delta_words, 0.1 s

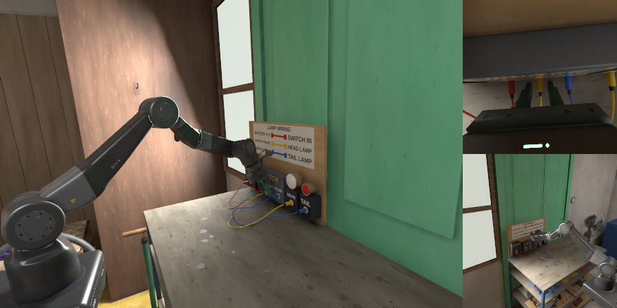R 128 380 1027, 39 90 18, 42 0 -91, 31. Base. Camera 450, -1 20 98, 100 7 0

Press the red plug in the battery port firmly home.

R left 13 up 22 near 4
